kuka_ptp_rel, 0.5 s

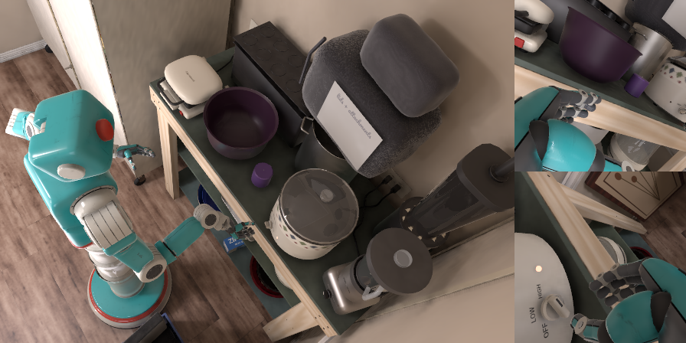R joints 6 17 -5 99 156 65 16, 384 -285 53, 94 -33 -8, -22 -45 -87, 24, tips 10 14 82, 14 47 83, 3 48 83, -8 48 80, -19 49 72. L joints -24 49 -28 107 17 28 96, 227 97 52, 20 -98 -7, -98 -20 -1, 63, tips 10 8 81, 14 -69 82, 3 -70 83, -8 -70 80, -19 -69 68. Torso joints 499. Camera 10 -507 1176, 40 29 -87, 79 -60 16

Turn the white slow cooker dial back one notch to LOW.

R: PTP_REL {A1 8.07, A2 0.05, A3 -0.31, A4 -11.14, A5 1.51, A6 -3.60, A7 -0.87}
R: GRIP(23.9)
